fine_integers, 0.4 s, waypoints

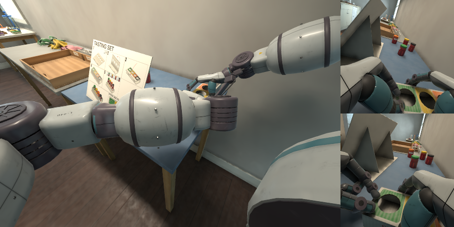R 557 -494 31, 3 43 -90, 97 21 13, 90, tips 20 4 153, 31 114 155, 6 113 155. L 526 -434 65, 30 -71 -64, -92 -40 0, 3, tips 24 -41 153, 24 -75 155, 9 -55 93. Base. Head -40 42. Camera 243 -53 408, 57 -48 -67, -64 -77 0
55735,-49404,3095,-17592,-22360,-5356,8950,2032,368,15281,3099,11383,15509,597,11335,15482,52564,-43384,6498,20802,-13616,9728,314,2353,-4126,15298,2369,-7502,15500,870,-5458,9278,0,0,0,-6992,7345

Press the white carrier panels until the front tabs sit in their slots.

55751,-49539,2806,-17492,-22425,-5341,9118,2024,243,15304,3096,11462,15502,595,11430,15483,52640,-43482,5974,20856,-13687,9694,656,1231,-3775,15254,2265,-7576,15447,869,-5459,9200,1,17,-1,-6989,7344
